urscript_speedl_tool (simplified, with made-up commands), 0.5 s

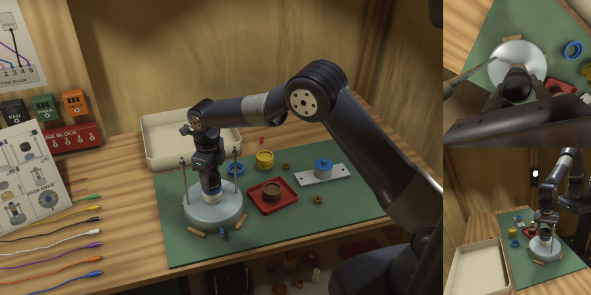R -72 807 832, 0 100 0, 40 0 92, 57. Base. Camera 1761, -3 64 77, 100 5 0

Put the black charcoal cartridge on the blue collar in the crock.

speedl(in_tool([0.000, 0.000, 0.001, 0.01, 0.00, 0.00]), a=5)
rq_move(81)
set_base([0.000, 0.000, 0.000])
